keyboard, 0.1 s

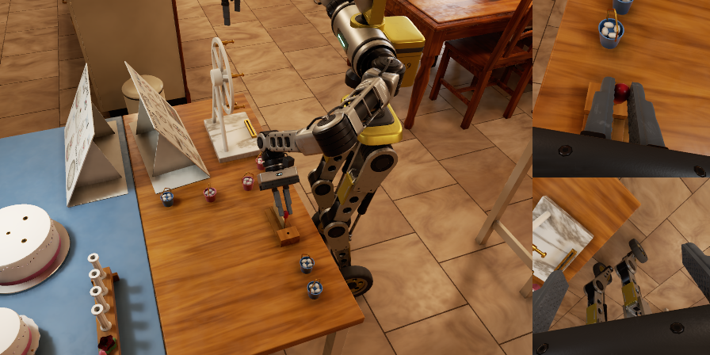R -118 701 1552, 1 100 0, 25 0 97, 110. L 62 957 834, 22 65 -73, -96 0 -29, 14. Base. Camera 1069, 1 70 71, 100 -1 0

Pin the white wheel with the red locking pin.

L> a12 r13 w15 e5 x14
